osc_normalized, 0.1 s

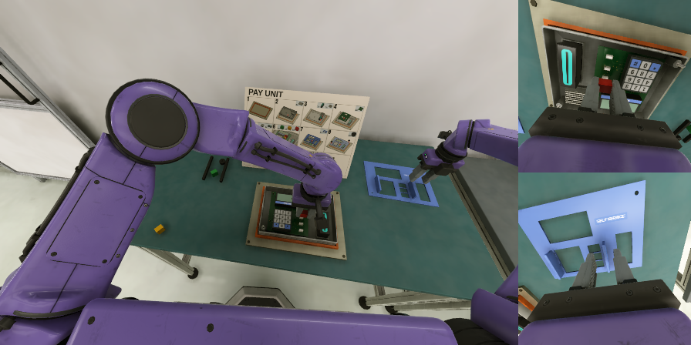R 545 -551 63, 0 0 -100, -15 -99 0, 33. L 387 -123 74, 0 0 -100, 10 100 0, 23. Base. Camera 123 3 634, 59 3 -81, 5 -100 0

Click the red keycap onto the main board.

[0.000, 0.000, 0.000, 0.000, 0.000, 0.000, 0.30, 0.001, -0.001, -0.025, 0.000, 0.000, 0.000, 0.99, 0.000, 0.000, 0.000]
